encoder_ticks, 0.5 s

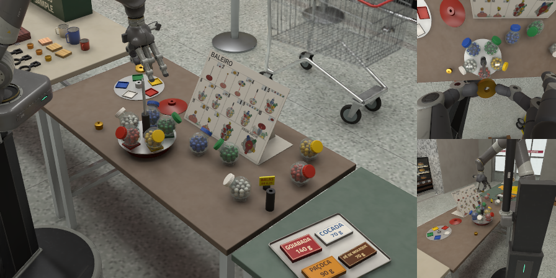R joints -35 20 17 105 -29 65 69, 409 382 362, 6 -3 -100, 87 -48 6, 33, tips 0 -29 158, 30 116 164, 0 27 160, -30 115 164. Torso joints 892. Base. Camera 1481 -1408 1493, -33 75 -58, 92 40 -1
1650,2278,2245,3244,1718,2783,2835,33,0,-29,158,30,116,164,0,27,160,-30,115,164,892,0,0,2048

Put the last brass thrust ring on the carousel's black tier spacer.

1576,2307,2213,3280,1626,2707,2985,19,0,-22,154,30,116,164,0,16,155,-30,116,164,892,0,0,2048
